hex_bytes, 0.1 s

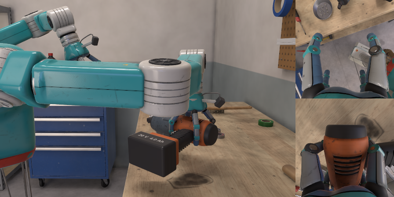R 129 256 732, 2 100 -4, -100 1 -5, 90, tips 0 -52 123, 55 0 125, 0 51 123, -48 0 123. L -202 112 874, 37 93 -1, 38 -17 -91, 126, tips 0 73 123, 73 0 123, 0 -73 123, -73 0 123. Camera 1247, 0 20 98, 100 0 0

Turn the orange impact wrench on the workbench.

8027FE8047FE7DB8D76798008008008008008008008008008008008007E98118527B7864865000800800800800800800800800800800800800
